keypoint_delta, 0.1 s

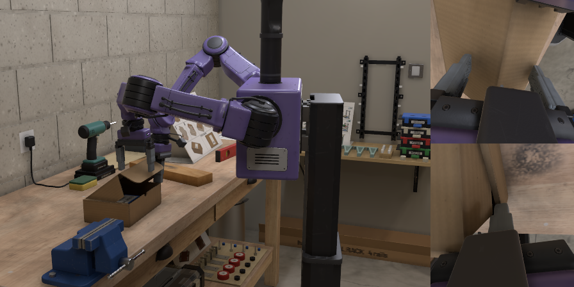R -197 519 1793, -6 99 -15, 32 16 93, 0. L -254 448 1686, 3 100 -1, 95 -4 -32, 94. Base. Camera 1487, 0 22 98, 100 0 0

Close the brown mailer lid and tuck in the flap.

R500506500502500500502500500 L497519500490502505499496502 B500500500
